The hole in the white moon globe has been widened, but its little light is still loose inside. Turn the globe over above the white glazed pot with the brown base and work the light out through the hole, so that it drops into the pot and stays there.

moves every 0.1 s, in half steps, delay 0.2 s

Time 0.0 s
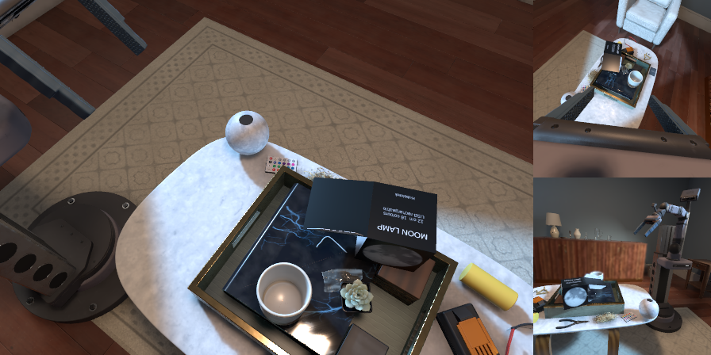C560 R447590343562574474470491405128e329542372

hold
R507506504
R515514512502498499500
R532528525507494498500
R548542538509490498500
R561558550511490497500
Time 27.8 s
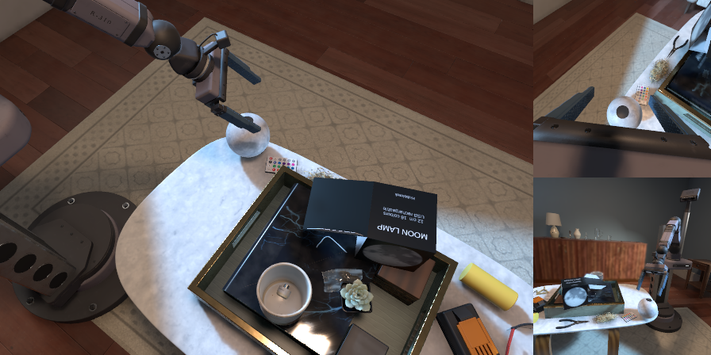C560 R492670401560579512499516401128e393565381

hold
hold
hold
hold
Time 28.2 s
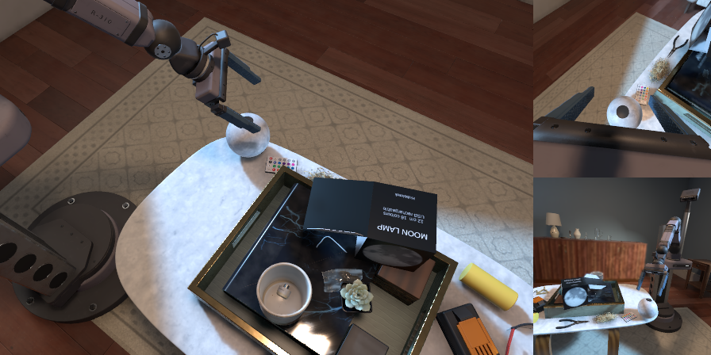C560 R492670401560579512499516401128e393565382

hold
hold
hold
hold
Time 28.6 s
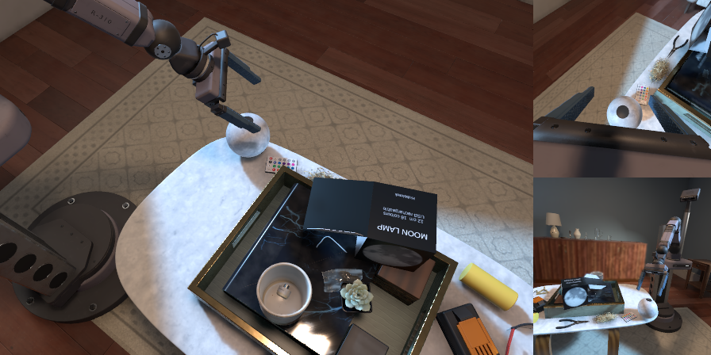C560 R492670401560579512499516401128e393565382

hold
hold
hold
hold
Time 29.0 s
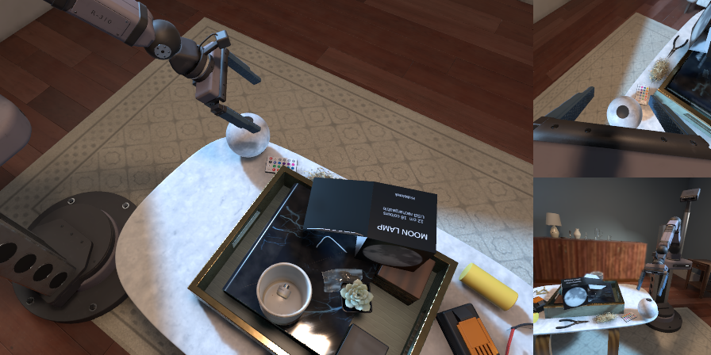C560 R492670401560579512499516401128e393565382

done
